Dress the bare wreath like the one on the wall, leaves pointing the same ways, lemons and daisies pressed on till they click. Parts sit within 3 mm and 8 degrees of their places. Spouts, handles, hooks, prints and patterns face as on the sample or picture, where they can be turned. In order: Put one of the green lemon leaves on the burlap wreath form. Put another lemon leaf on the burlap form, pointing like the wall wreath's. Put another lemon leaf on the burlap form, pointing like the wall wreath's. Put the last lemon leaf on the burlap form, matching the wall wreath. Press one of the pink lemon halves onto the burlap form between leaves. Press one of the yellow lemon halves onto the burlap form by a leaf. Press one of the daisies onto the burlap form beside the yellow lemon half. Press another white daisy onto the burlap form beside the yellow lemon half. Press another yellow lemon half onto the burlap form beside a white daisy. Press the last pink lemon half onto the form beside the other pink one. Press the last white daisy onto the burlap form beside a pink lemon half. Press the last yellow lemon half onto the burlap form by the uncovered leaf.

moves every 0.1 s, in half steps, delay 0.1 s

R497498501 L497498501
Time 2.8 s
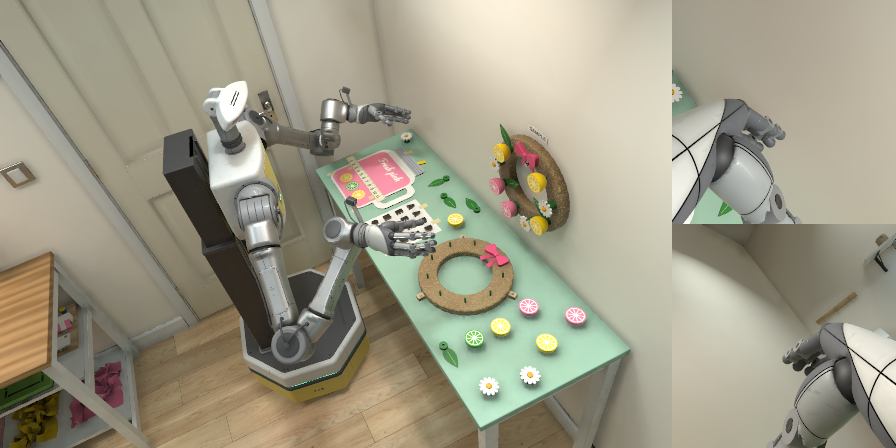C544 R502733468599508512514463408103t509490633i525612635m507613635r489613631e403797439 L496758626579512439448460425104t509510633i525388635m506387635r489387631e415811682

hold
B500498501
B499496501
R497498501 B498494501
B498493502
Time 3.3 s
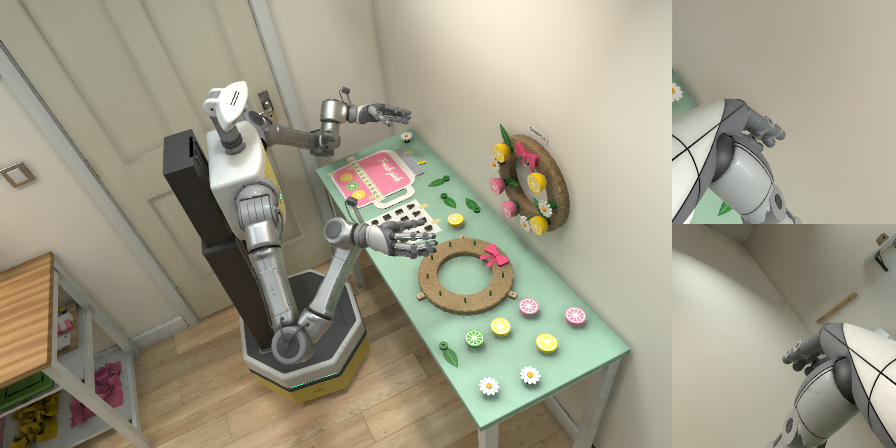C544 R502733467599508512514463408103t509490633i525612635m507613635r489613631e403797438 L496758625579512440448460424104t509510633i525388635m506387635r489387631e415811681

B498492502
B498491502
B498490503
B498490503
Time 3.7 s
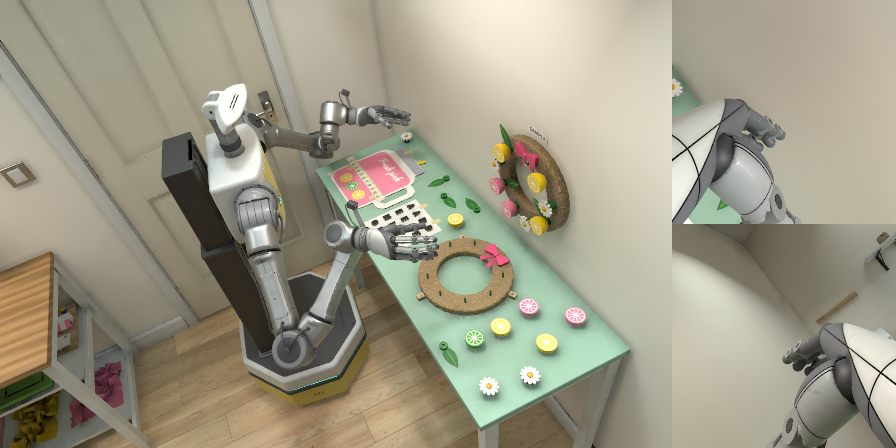C544 R503733464599508513515463408103t509490633i525612635m507613635r489613631e403797435 L496758622579512440448460424104t509510633i525388635m506387635r489387631e415811678

B497491503
B497492502
B498492502
B499493502
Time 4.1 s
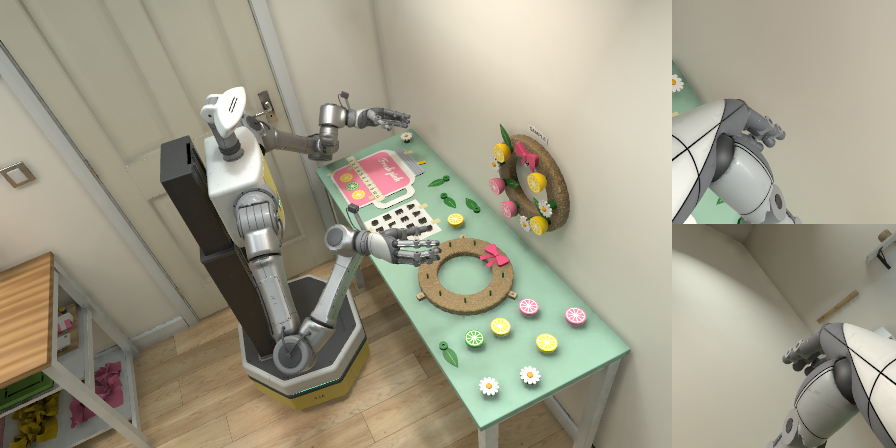C544 R503733461599508514516463408103t509490633i525612635m507613635r489613631e404797431 L495758619580512441449460424104t509510633i525388635m506387635r489387631e413811675

L499500502 B499495501
B499497500
hold
hold
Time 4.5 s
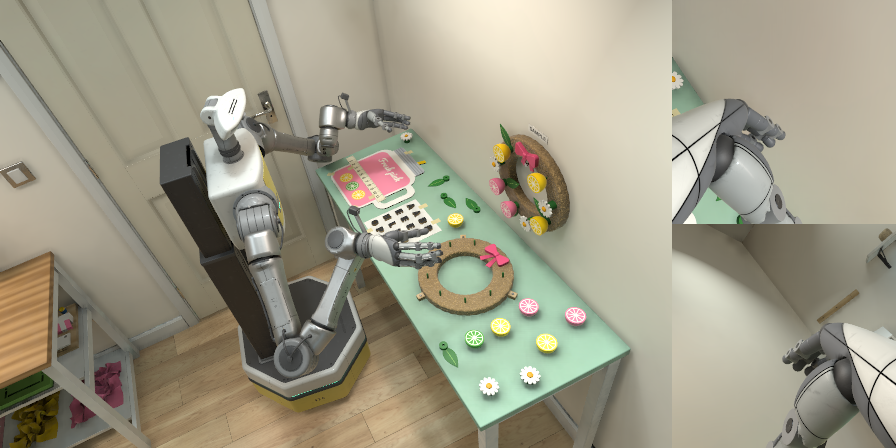C544 R504733460599508514516463408103t509490633i525612635m507613635r489613631e405797429 L495758618580512441449460424104t509510633i525388635m506387635r489387631e413811673

hold
hold
hold
hold
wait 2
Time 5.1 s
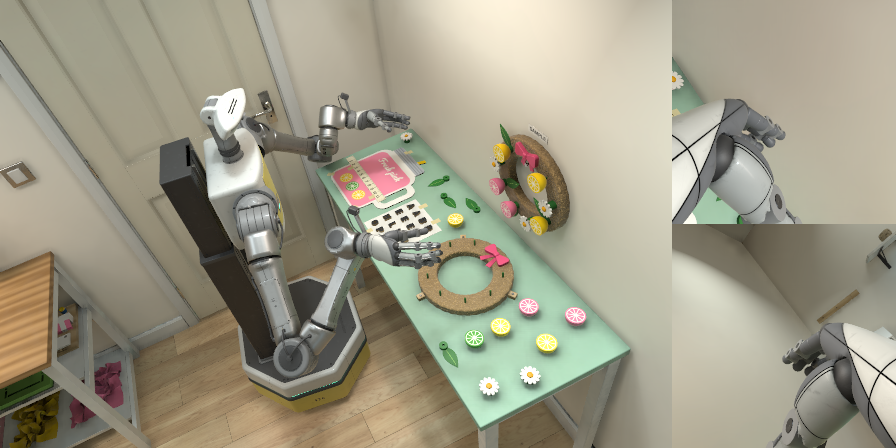C544 R504733460599508514516463408103t509490633i525612635m507613635r489613631e405797429 L495758618580512441449460424104t509510633i525388635m506387635r489387631e413811672

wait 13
R497488501e502490501 L497488501e500490500
R497470501e502474501 L497472501e500474500
R496456502e504458500 L496456502e503460499
R496448502e507454500 L496448502e505454499
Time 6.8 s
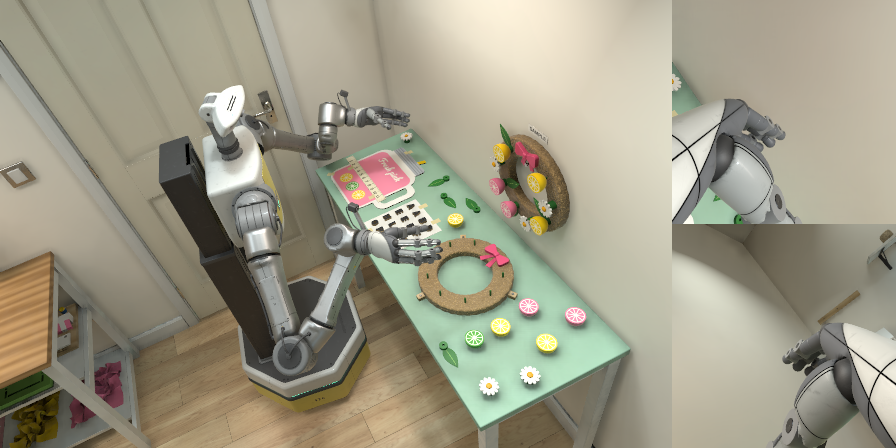C544 R504729460599508514516463408103t509490633i525612635m507613635r489613631e405794429 L495754618580512441449460424104t509510633i525388635m506387635r489387631e413808672

R496448502e507452500 L497448501e507452500
R497452501e503456499 L499454502e503456499
R497466501e496466502 L499468502e490466501
Re494482503 Le488482500
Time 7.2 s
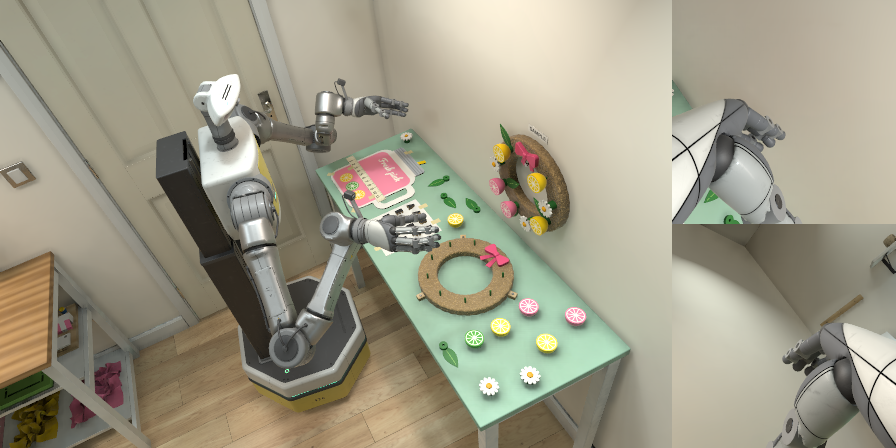C544 R504719460599508514516463408103t509490633i525612635m507613635r489613631e406784429 L495744618580512441449460424104t509510633i525388635m506387635r489387631e414798672

R496496502 L496496502
hold
hold
hold
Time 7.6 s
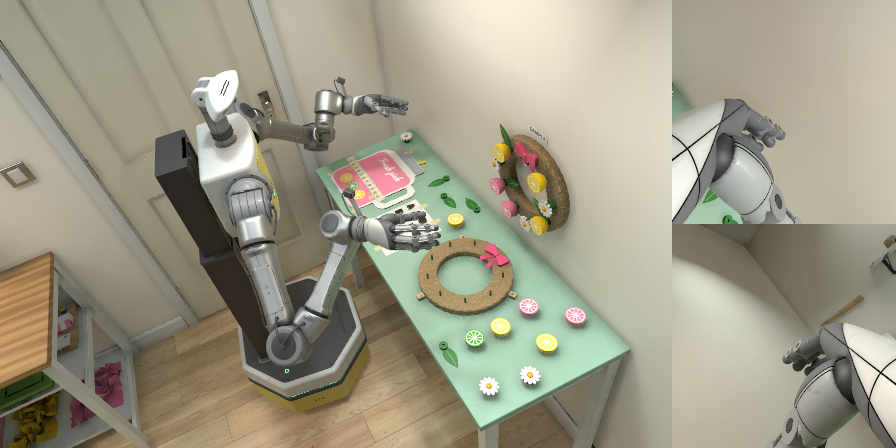C544 R504719460599508514516463408103t509490633i525612635m507613635r489613631e405782429 L495743618580512441449460424104t509510633i525388635m506387635r489387631e413796672

hold
B498494502
B495484505
B492472509
B489461512
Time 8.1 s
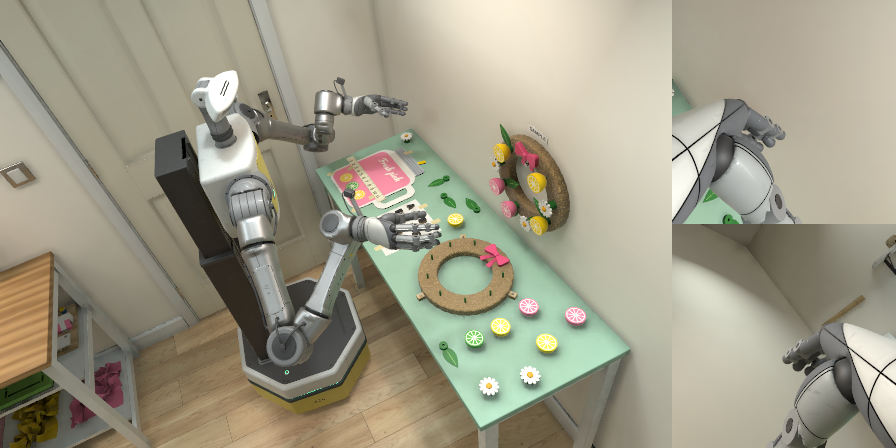C544 R504718459599508515516463409103t509490633i525612635m507613635r489613631e405782426 L495743617580511441450460423104t509510633i525388635m506387635r489387631e412796670

B486452515
B484445517
B483440518
B482438519
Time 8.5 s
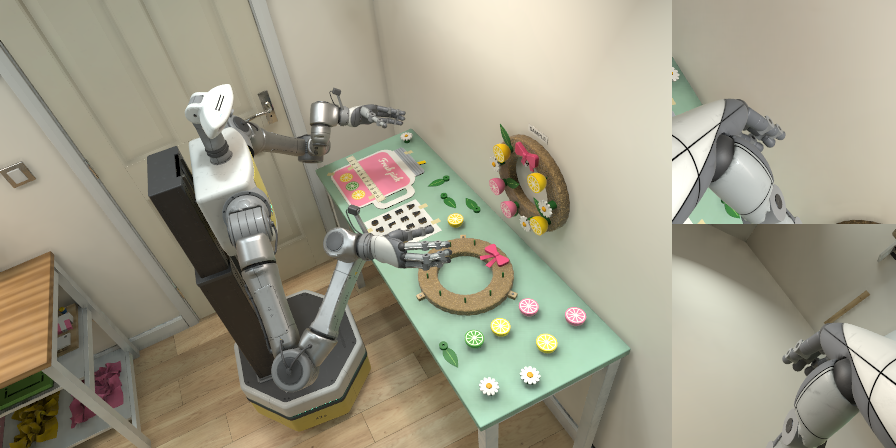C544 R508718444598508519520463409103t509490633i525612635m507613635r489613631e411782408 L492743601583512445453460421104t509510633i525388635m506387635r489387631e407796652

B482438519
B483441518
B484445517
B486452515
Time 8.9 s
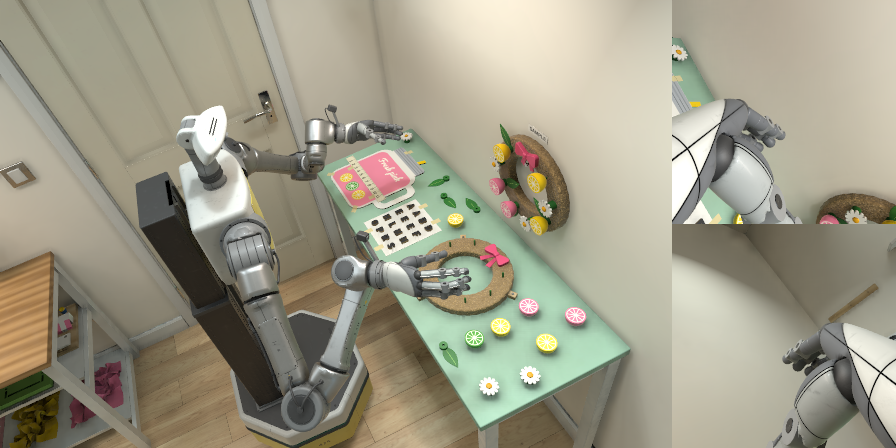C544 R514719425597508524525464410103t509490633i525612635m507613635r489613631e419782384 L489743581586512450458461419104t509510633i525388635m506387635r489387631e401796627

B489461512
B492472509
B495483505
hold
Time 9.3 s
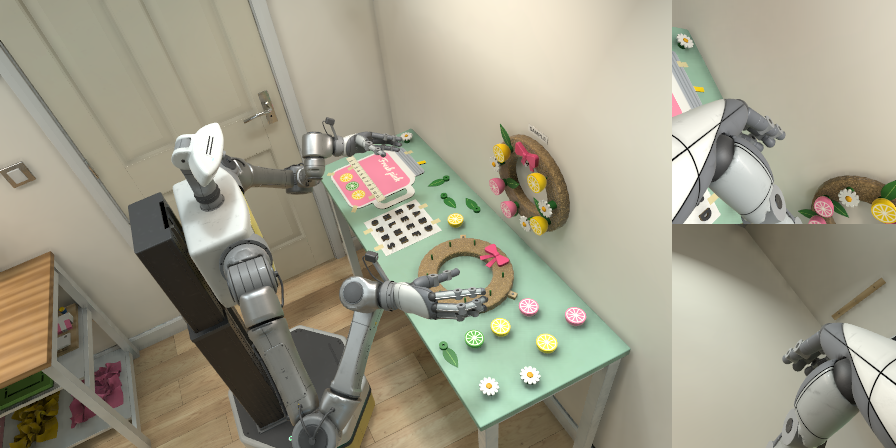C544 R519719412596508528529464411103t509490633i525612635m507613635r489613631e425782368 L487743567588512453461461417104t509510633i525388635m506387635r489387631e398796611

hold
hold
hold
hold
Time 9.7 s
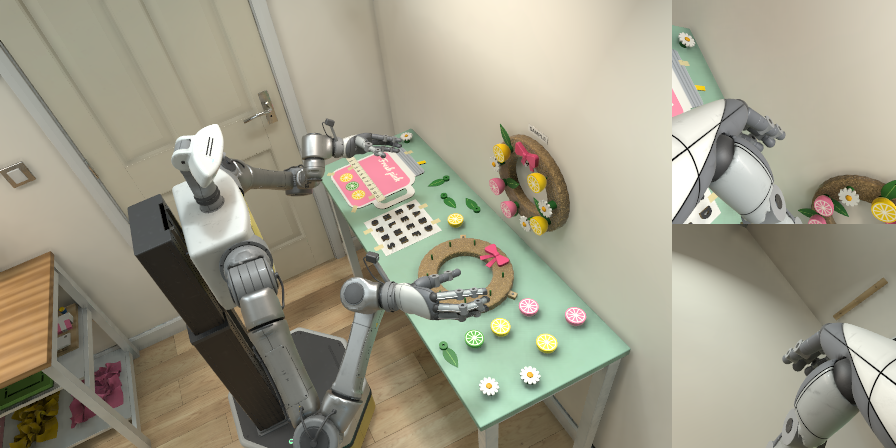C544 R519718413596508528529463412103t509490633i525612635m507613635r489613631e426782367 L487743568588511453461460417104t509510633i525388635m506387635r489387631e397796609

hold
hold
hold
hold
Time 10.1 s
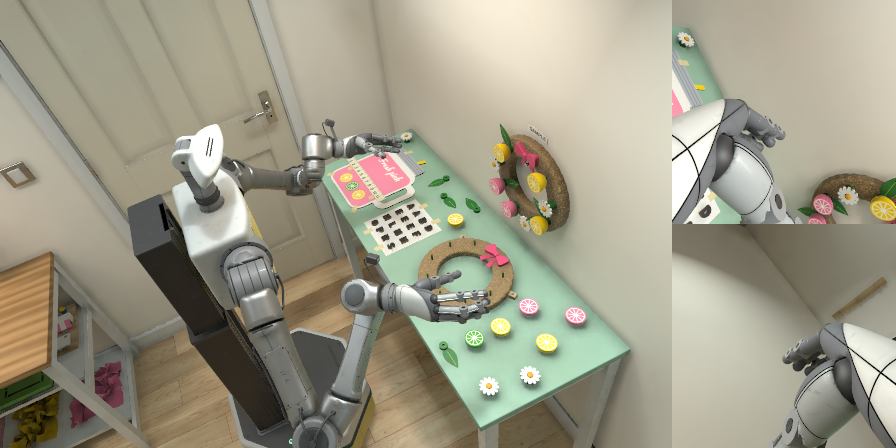C544 R519718412596508528529463412103t509490633i525612635m507613635r489613631e425782367 L487743567588512453461460417104t509510633i525388635m506387635r489387631e398796609

Li498500500m499510500r500504501
Li495500500m499537491r499525499
Li493500500m499558467r499561478
R497498501 Li494500500m501549451r500562450
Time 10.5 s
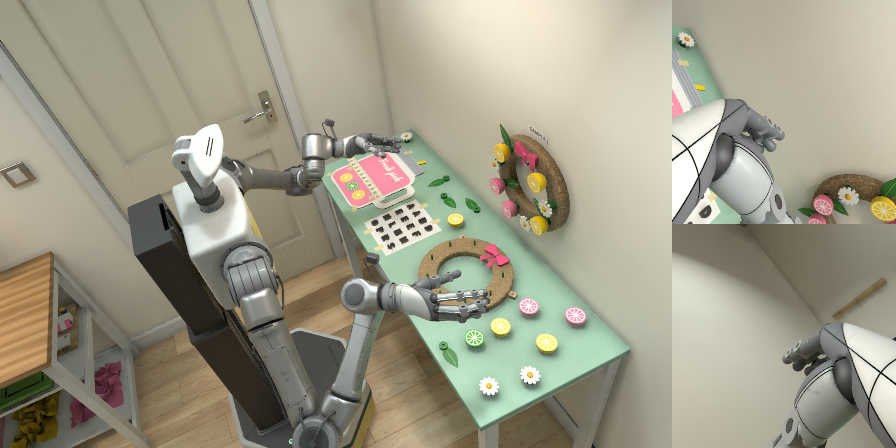C544 R519718412596508528529463412103t509490633i525612635m507613635r489613631e425782367 L487743567588512453461460417098t509510633i523388635m506404634r488396632e398796609

Lr502536445
Lm501506483
Lm501502493r501499489
Lm500501494r501500496
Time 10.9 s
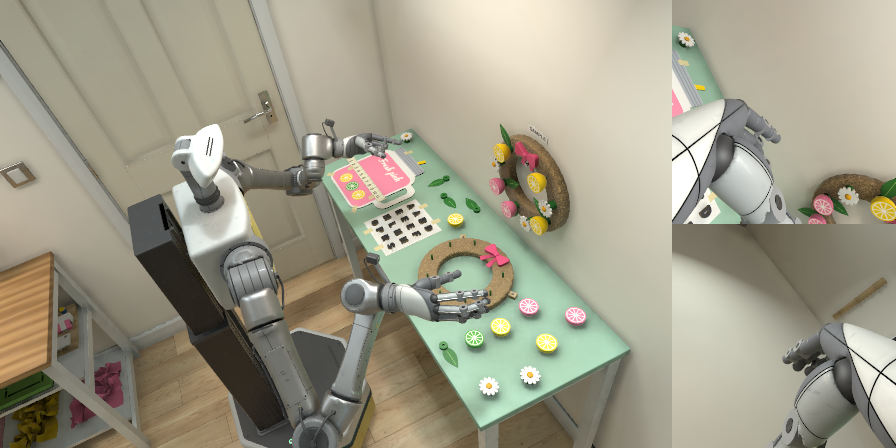C544 R519718412596508528529463412103t509490633i525612635m507613635r489613631e425782367 L487743567588512453461460417074t509510633i517388634m506452586r489457575e398796609

Lr500500498
hold
L497496501503500499500
L500492500506502497500
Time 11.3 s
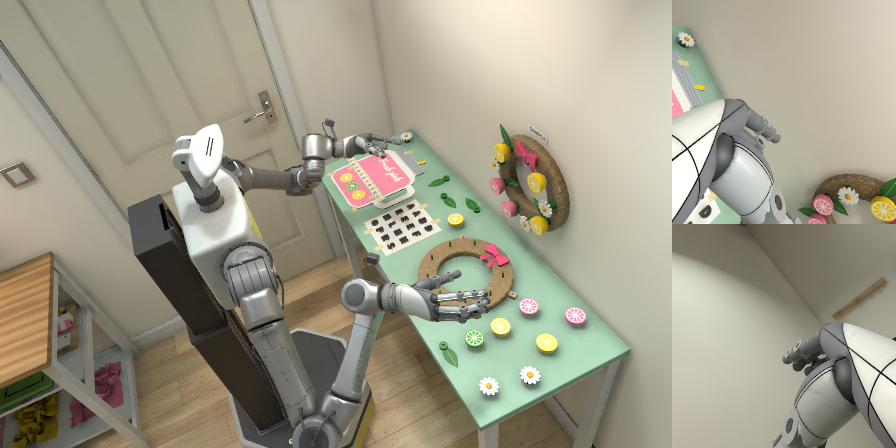C544 R519718412596508528529463412103t509490633i525612635m507613635r489613631e425782367 L487743567588512453461460417073t509510633i517388634m507453580r489456572e398796609

L505488499515504495500e503496502
L509482496524504491500e505494503
L513474494533506487500e508488507
L516468493542508483500e506486510
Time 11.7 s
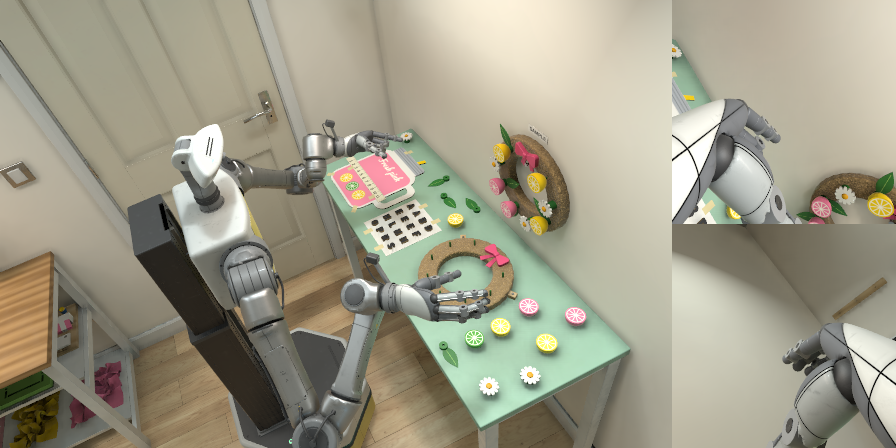C544 R519718412596508528529463412103t509490633i525612635m507613635r489613631e425782367 L489741566587513453458471414073t509510633i517388634m506453580r489456572e399795610

L519464491552508482500e508482514
L520460486563506479500e510478515
L520456482572506475500e510478515
L520458477582506474500e510476518
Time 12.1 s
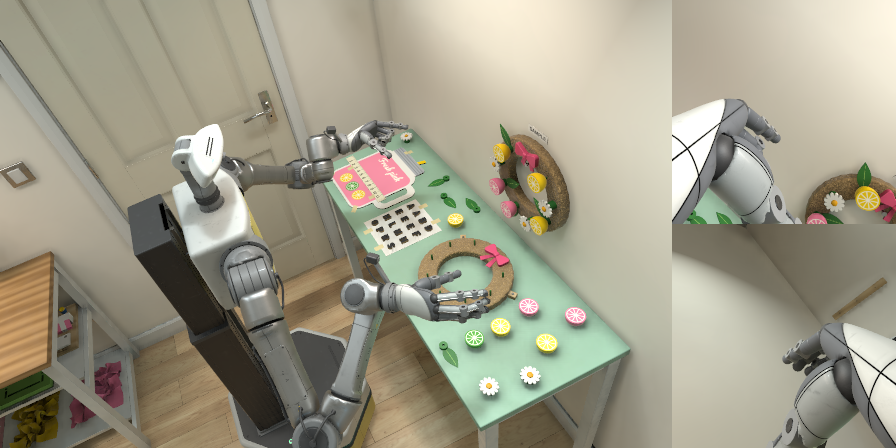C544 R519718412596508528529463412103t509490633i525612635m507613635r489613631e425782367 L493734564587520455452511413073t509510633i517388634m506453580r489456572e401790612

L518458473592502473500e512472519
L517460468603498470500e512468519
L518464462613496469500e509466519
L516472456623492468500e510464522
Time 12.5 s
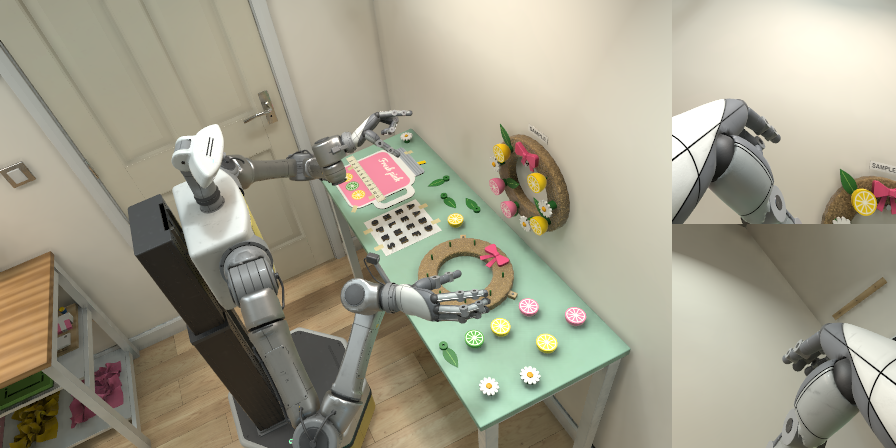C544 R519718412596508528529463412103t509490633i525612635m507613635r489613631e425782367 L498725558591529471459572444073t509510633i517388634m506453580r489456572e404784616

L514482453630488465500e509462524
L514494448637484460500e509460524
L515504446643482459500e507456523
L515518446647480454500e507454523
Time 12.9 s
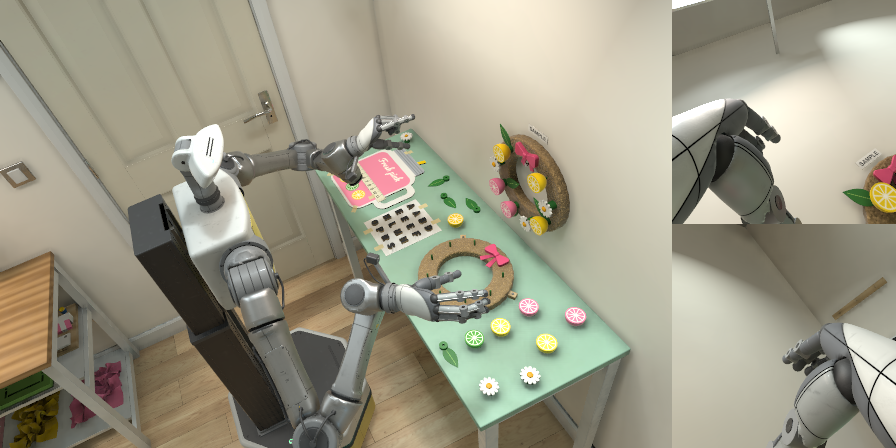C544 R519718412596508528529463412103t509490633i525612635m507613635r489613631e425782367 L503721549599515506484594529073t509510633i517388634m506453580r489456572e407775621

L516534449651480452500e505452524
L517554455653480448500e506452522
L520570463654482447500e504450521
L522590474654486447500e504448521
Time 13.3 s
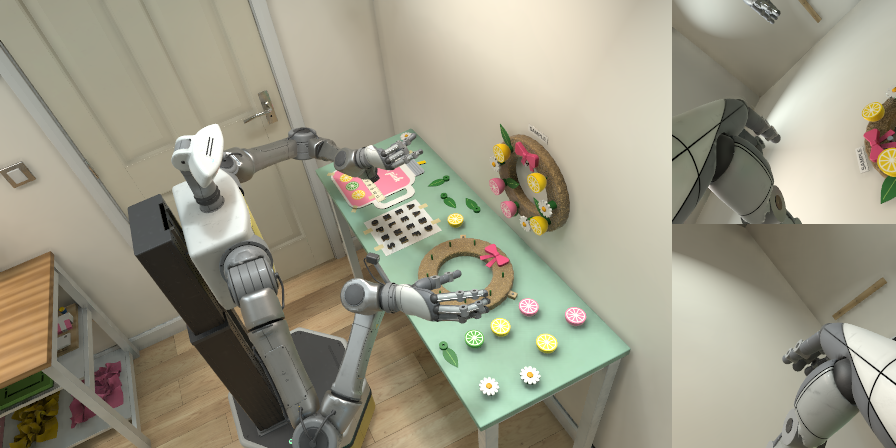C544 R519718412596508528529463412103t509490633i525612635m507613635r489613631e425782367 L506726538593464512494518598073t509510633i517388634m506453580r489456572e409765625

L523604488653492448500e503448518
L524618510652498450500e501450514
L527626532648502457500e503450515
L527632557645508462500e501450514
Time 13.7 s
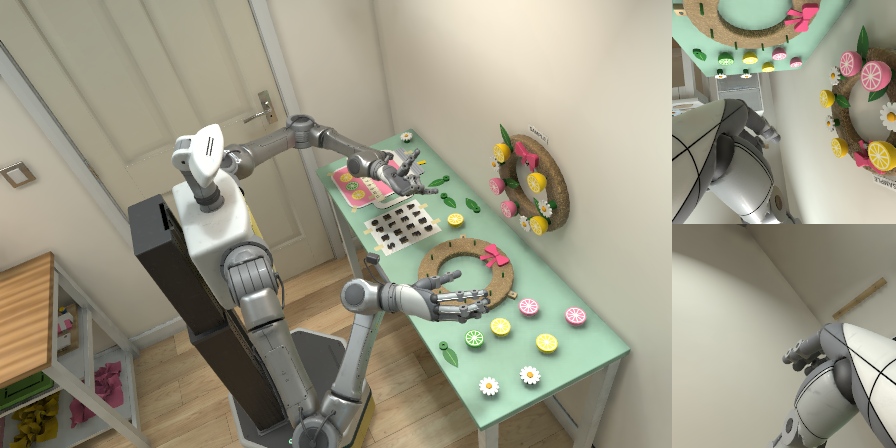C544 R519719412596508528529463412103t509490633i525612635m507613635r489613631e425782367 L511748533572443459473424559073t509510633i517388634m506453580r489456572e409754630

L526630582641512469500e499450513
L521624603633516478500e501452510
L518614624625516485500e499456509
L512598637618516493500e500458507
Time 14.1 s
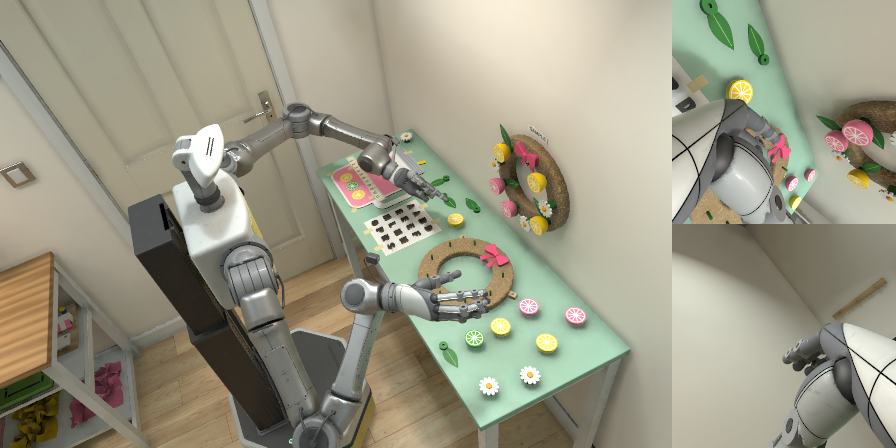C544 R519718412596508528529463412103t509490633i525612635m507613635r489613631e425782367 L516778548556495418451418471073t509510633i517388634m506453580r489456572e408745633

L507582646609516499500e499466506
L501564644596514506500e500468504
L497546640585512508500e501470503
L491532629575510511500e502478501
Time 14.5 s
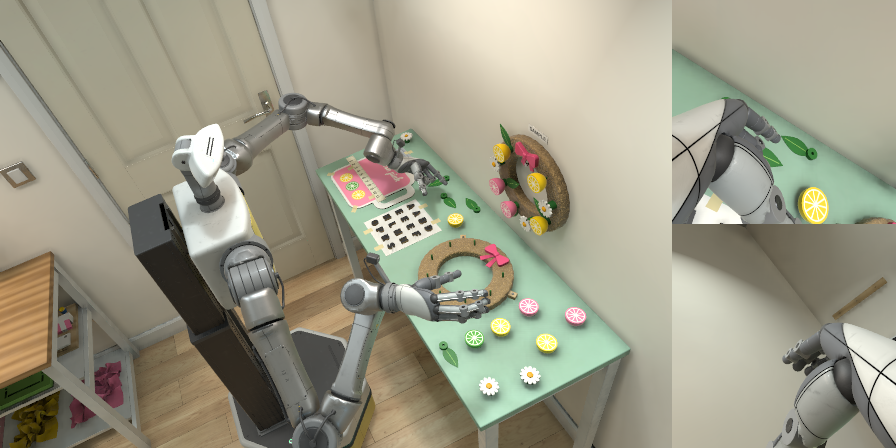C544 R519718412596508528529463412103t509490633i525612635m507613635r489613631e425782367 L518800580547558433442463427073t509510633i517388634m506453580r489456572e407737635

L488520616564508514500e499482502
L488512595551506512500e503484499
L490506573539504509500e503486499
L490502552527502509500e504496498
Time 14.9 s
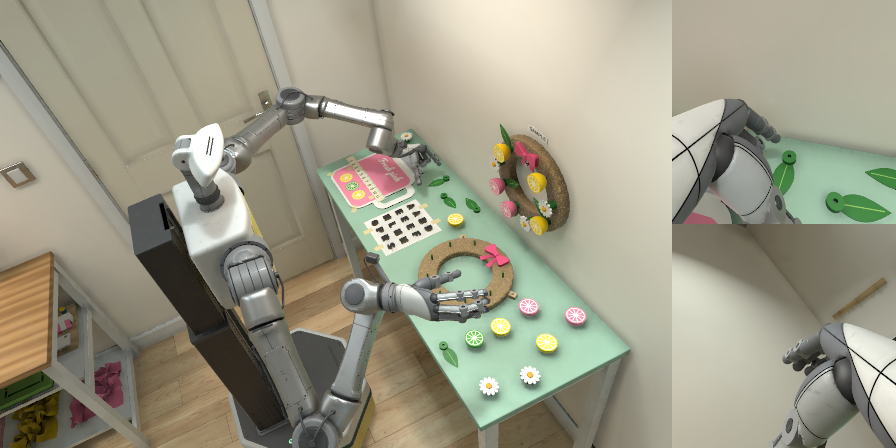C544 R519718412596508528529463412103t509490633i525612635m507613635r489613631e425782367 L516807607537586466438495422073t509510633i517388634m506453580r489456572e406732636

L494498529516500505500e504500498
L497498510506500501500e504502498
Le503498499
hold
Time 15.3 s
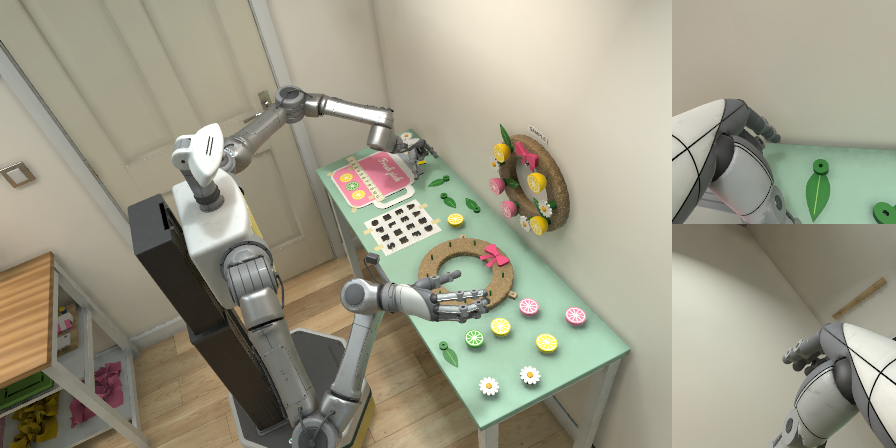C544 R519719412596508528529463412103t509490633i525612635m507613635r489613631e425782367 L515807615533592478437504422073t509510633i517388634m506453580r489456572e406731636

hold
hold
hold
L496500500
L496498500
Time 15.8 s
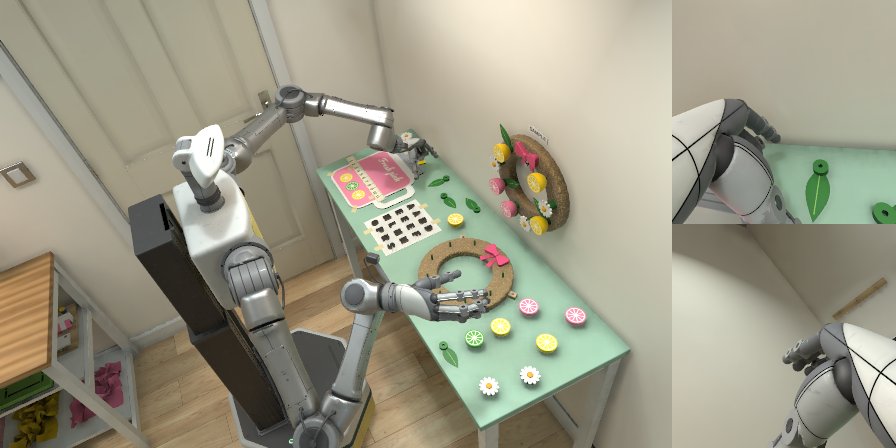C544 R519718412596508528529463412103t509490633i525612635m507613635r489613631e425782367 L515807615533592478437504422073t509510633i517388634m506453580r489456572e406731636

L496498500
hold
hold
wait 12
L505504484t501495501i500508501
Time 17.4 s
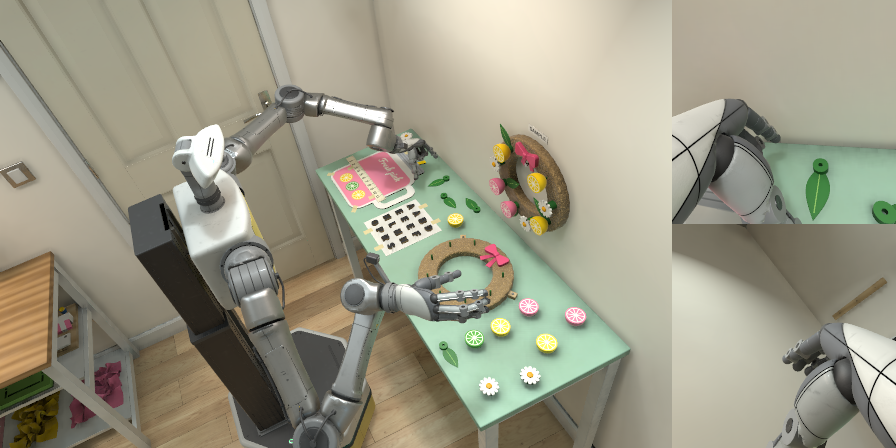C544 R519718412596508528529463412103t509490633i525612635m507613635r489613631e425782367 L515807615533592478437504422073t509510633i517388634m506453580r489456572e406731636

L512512463t501492501i499511501
L524522440t502490501i500512501
L531530423t502490500i500510500
L529534422t502491500i500510496
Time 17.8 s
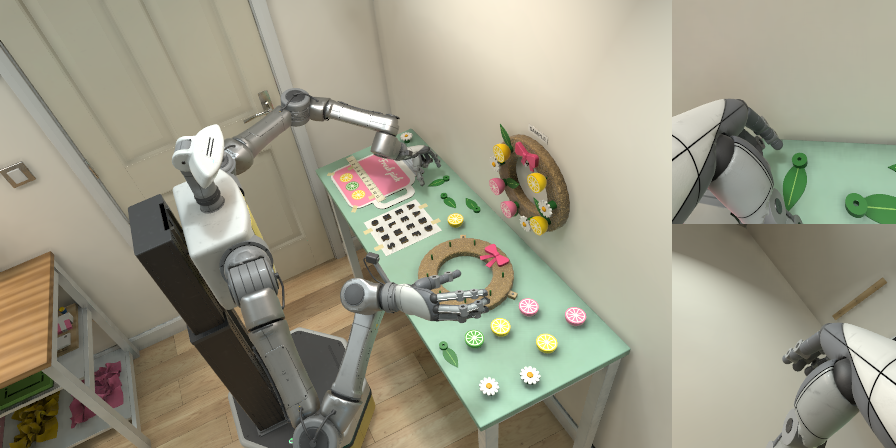C544 R519718412596508528529463412103t509490633i525612635m507613635r489613631e425782367 L519811605533592477437503422057t510500634i516401635m506453580r489456572e411733633

L525534434t502491496i500511492
L516530454t502491493i500510490
L508524475t502491490i500509492
L502512489t502491491i500509496
